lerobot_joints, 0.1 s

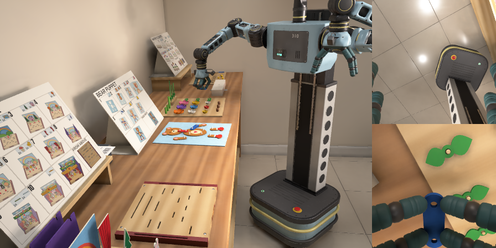R joints 69 117 -93 119 -93 67 165, 256 -510 840, -1 -1 -100, 95 31 -1, 10, tips 19 -13 109, 19 13 109, -19 13 109, -19 -13 109. L joints 116 86 -86 121 -72 114 -37, 342 355 1086, 0 0 -100, 24 -97 0, 112, tips 19 66 131, 19 -66 131, -19 -66 131, -19 66 131. Torso joints 661. Base. Camera 1393 929 1343, -53 -77 -37, -81 59 -7
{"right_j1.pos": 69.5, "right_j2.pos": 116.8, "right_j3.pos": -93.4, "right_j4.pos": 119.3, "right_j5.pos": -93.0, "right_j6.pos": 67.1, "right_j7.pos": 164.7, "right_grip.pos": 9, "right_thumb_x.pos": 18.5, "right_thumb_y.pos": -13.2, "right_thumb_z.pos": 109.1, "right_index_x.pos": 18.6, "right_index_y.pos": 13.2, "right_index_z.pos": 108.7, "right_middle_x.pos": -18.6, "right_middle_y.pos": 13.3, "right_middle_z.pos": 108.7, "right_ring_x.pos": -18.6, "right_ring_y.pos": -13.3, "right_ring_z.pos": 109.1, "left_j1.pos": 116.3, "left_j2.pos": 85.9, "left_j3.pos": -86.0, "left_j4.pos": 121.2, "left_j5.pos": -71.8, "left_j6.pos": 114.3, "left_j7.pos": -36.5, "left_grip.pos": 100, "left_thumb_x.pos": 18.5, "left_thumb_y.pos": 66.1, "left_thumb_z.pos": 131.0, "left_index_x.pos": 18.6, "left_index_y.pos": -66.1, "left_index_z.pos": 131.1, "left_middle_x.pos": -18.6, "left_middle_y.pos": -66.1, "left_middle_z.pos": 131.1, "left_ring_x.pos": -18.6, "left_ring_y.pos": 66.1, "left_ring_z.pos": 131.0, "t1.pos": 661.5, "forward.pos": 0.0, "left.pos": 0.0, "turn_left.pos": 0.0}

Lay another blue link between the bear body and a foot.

{"right_j1.pos": 70.0, "right_j2.pos": 103.8, "right_j3.pos": -89.7, "right_j4.pos": 120.4, "right_j5.pos": -95.6, "right_j6.pos": 71.3, "right_j7.pos": 163.9, "right_grip.pos": 0, "right_thumb_x.pos": 18.5, "right_thumb_y.pos": -9.7, "right_thumb_z.pos": 107.0, "right_index_x.pos": 18.6, "right_index_y.pos": 8.2, "right_index_z.pos": 104.9, "right_middle_x.pos": -18.6, "right_middle_y.pos": 10.3, "right_middle_z.pos": 106.7, "right_ring_x.pos": -18.6, "right_ring_y.pos": -9.8, "right_ring_z.pos": 107.1, "left_j1.pos": 116.3, "left_j2.pos": 85.9, "left_j3.pos": -86.0, "left_j4.pos": 121.1, "left_j5.pos": -71.7, "left_j6.pos": 114.3, "left_j7.pos": -36.6, "left_grip.pos": 100, "left_thumb_x.pos": 18.5, "left_thumb_y.pos": 66.1, "left_thumb_z.pos": 131.0, "left_index_x.pos": 18.6, "left_index_y.pos": -66.1, "left_index_z.pos": 131.1, "left_middle_x.pos": -18.6, "left_middle_y.pos": -66.1, "left_middle_z.pos": 131.1, "left_ring_x.pos": -18.6, "left_ring_y.pos": 66.1, "left_ring_z.pos": 131.0, "t1.pos": 661.2, "forward.pos": 0.0, "left.pos": 0.1, "turn_left.pos": 0.0}
